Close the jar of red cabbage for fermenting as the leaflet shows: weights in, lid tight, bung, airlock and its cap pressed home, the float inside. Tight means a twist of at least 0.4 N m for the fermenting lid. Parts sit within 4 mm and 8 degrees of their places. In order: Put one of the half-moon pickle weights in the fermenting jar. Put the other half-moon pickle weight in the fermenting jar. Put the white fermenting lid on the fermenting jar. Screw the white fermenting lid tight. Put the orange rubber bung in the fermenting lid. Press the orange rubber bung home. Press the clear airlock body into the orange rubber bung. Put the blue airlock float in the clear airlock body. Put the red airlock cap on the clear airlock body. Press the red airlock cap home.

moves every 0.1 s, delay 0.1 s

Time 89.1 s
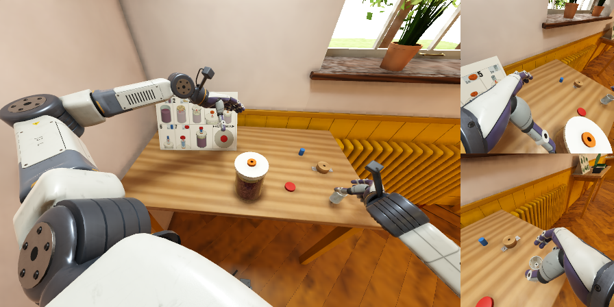C544 R605620327482577561596500528060t515509625i524585626m506585625r491540566l479539560e624595216 L505582378556577470453500412096t515531612i521375612m504375613r488374610l471379589e397551325 E536544

hold
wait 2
R500511500
R500522501
R499528501e495509497
R500526501e496507497
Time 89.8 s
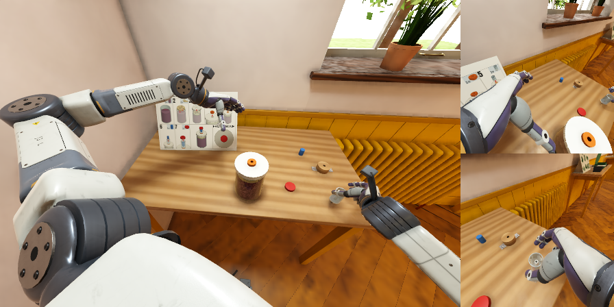C544 R605625327482577561596500528060t515509625i524585626m506585625r491540566l479539560e623597215 L505582378556577470453500412096t515531612i521375612m504375613r488374610l471379589e397551326 E536544

R500518500
R500510500
hold
hold
R500500500
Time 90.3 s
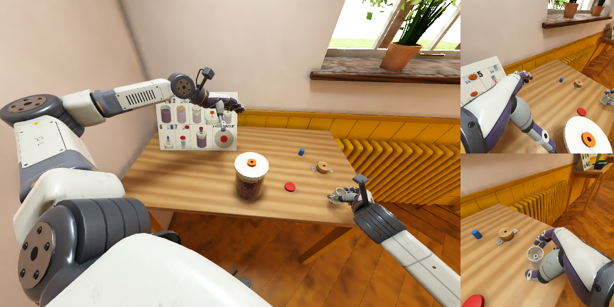C544 R605632327482577561596500528060t515509625i524585626m506585625r491540566l479539560e621600214 L505583378556577470453500412096t515531612i521375612m504375613r488374610l471379589e397551325 E536544

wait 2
Rt500511500i500489500m500488500
hold
Rt500511500i500489500m500488500
Rt500509500i500494500
Rt499503500i500494500m500495500
Rt499499500i500498500m500498500
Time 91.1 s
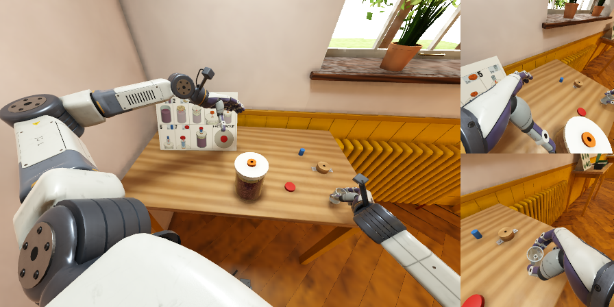C544 R605632327482577561596500528036t516521625i524572626m506572626r491540566l479539560e621600214 L505583378556577470453500412096t515531612i521375612m504375613r488374610l471379589e397551325 E536544

Rt500504498i500497499m500496498r500500499l500500499
Rt501511497i499495498m500495497r500500497l500500497
Rt501515497i499494499m500494498l501500497
Rt501513498i499495499r500500497
Rt501511498m500493499r500500497l501501498
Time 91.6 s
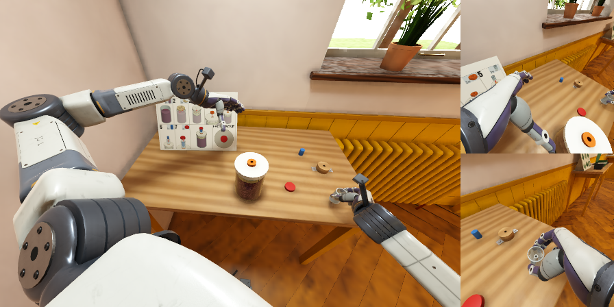C544 R605632327482577561596500528032t515522624i523568625m506570625r491540564l479539557e621600214 L505583378556577470453500412096t515531612i521375612m504375613r488374610l471379589e397551325 E536544

Rt500508499i500496499m500494499l500500498
Rr499500497l500500498
Rr499500497l500500498
Rl500501498
R500495500t501509498r500501498l500501498
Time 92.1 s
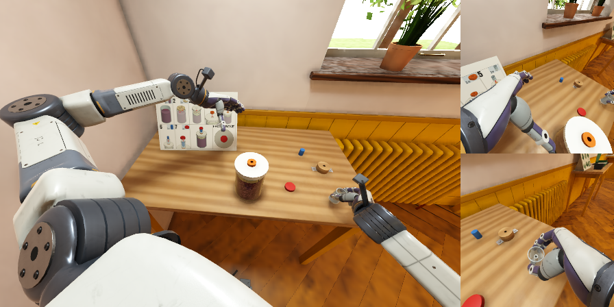C544 R605632327482577561596500528032t515522624i524568625m506570626r490540560l479540554e621600214 L505583378556577470453500412096t515531612i521375612m504375613r488374610l471379589e397551325 E536544

R499487500500499500500
R491476501500497500500
R478466504500494500500r500501499l500501499
R466460507500491500500e503487520
R458461508500490500500e501487526
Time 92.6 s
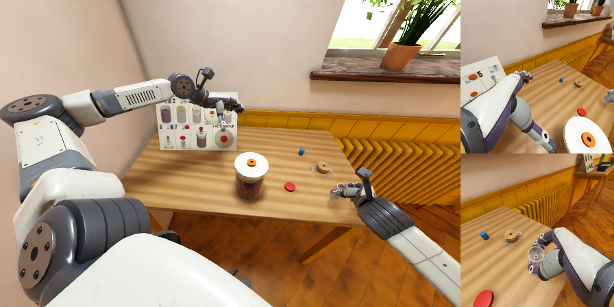C544 R600623328479577560595500533032t516522624i524568625m506570626r490541558l478541552e622598217 L505583378556577470453500412096t515531612i521375612m504375613r488374610l471379589e397551326 E536544

R456465508500490500500r500501499e497490529
R454466509500490500500e494491532
R453467509500490500500e491490534
R453469509500490500500e489489535
R453470509500490500500e488489535
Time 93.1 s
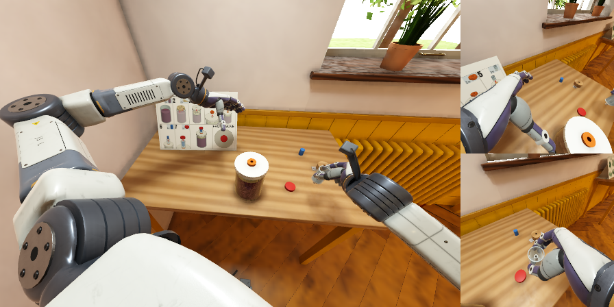C544 R577604332469577555587500549032t516522624i524568625m506570626r490542556l478542551e620592232 L505582378556577470453500412096t515531612i521375612m504375613r488374610l471379589e397551325 E536544

R452470509500490500500e485488537
R453471509500490500500e482486537
R452471509500490500500m500494498r499501499e480485537
R451473509500490500500t501510498i499496499e478484536
R450474509500490500500t500509498i499497499e475484535
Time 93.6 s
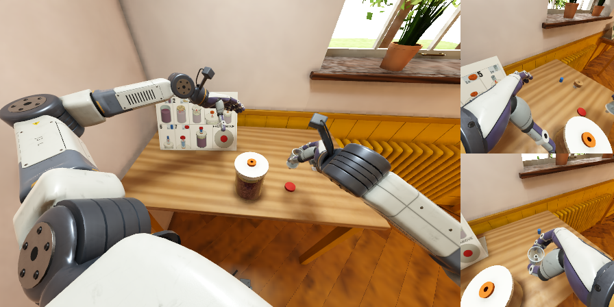C544 R551588337460577549577500564032t516522624i524568625m506570626r490542556l478542551e612585251 L505582378556577470453500412096t515531612i521375612m504375613r488374610l471379589e397551325 E536544

R449480510500490501500t500510498i499496499e471486533
R447488510500490501500t500509498i500497499e470490530
R456500508500491500500i500496499
R472510505500494500500
R488514503500497500500
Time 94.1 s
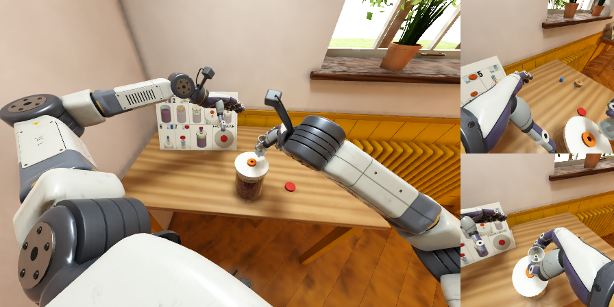C544 R525580341452577541565500576032t516522624i524568625m507570625r489543556l478542551e598579267 L505582378556577470453500412096t515531612i521375612m504375613r488374610l471379589e397551325 E536544

R496510501501498500500
R500504500
hold
hold
hold
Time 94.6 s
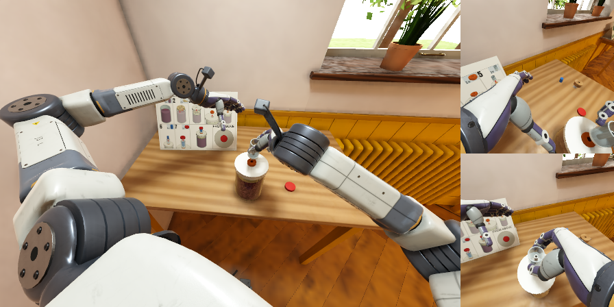C544 R522584342450577540562499578032t516522624i524568625m507570625r489543556l478542551e597582267 L505582378556577470453500412096t515531612i521375612m504375613r488374610l471379589e397551325 E536544

R500500500
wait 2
R498500502497500497500
R497501503494500493500
R497501503495500494500
R498500502498500497500
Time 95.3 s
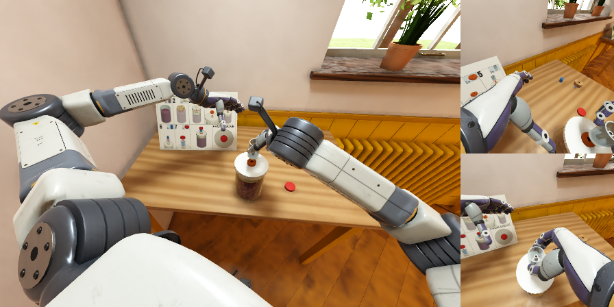C544 R521585343455582535562500579032t516522624i524568625m507570625r489543556l478542551e595579270 L505582378556577470453500412096t515531612i521375612m504375613r488374610l471379589e397551325 E536544

hold
hold
hold
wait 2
R500501500
R500502499
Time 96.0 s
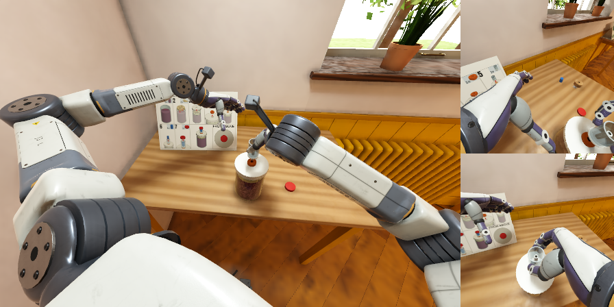C544 R521585343456583535562500578032t516522624i524568625m507570625r489543556l478542551e594578271 L505582378556577470453500412096t515531612i521375612m504375613r488374610l471379589e397551325 E536544

R500503499
R500504500
R500505500
R500505500
R500505500
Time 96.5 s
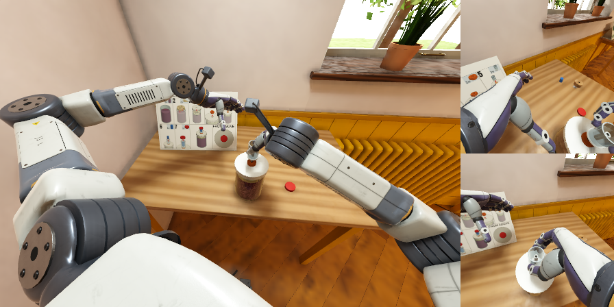C544 R521587343456583535562500579032t516522624i524568625m507570625r489543556l478542551e594579270 L505582378556577470453500412096t515531612i521375612m504375613r488374610l471379589e397551325 E536544

R500505500
R500505500
R500505500
R500505500
R500505500
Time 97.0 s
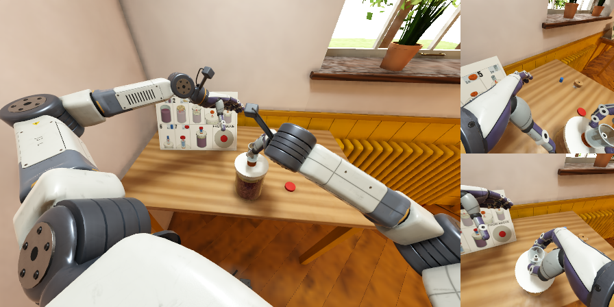C544 R521589343456583535562500579032t516522624i524568625m507570625r489543556l478542551e594581270 L505582378556577470453500412096t515531612i521375612m504375613r488374610l471379589e397551325 E536544

R500505500
R501505500e502500498
R500505500t501509499i499497500e503500498
R500505500
R500504500
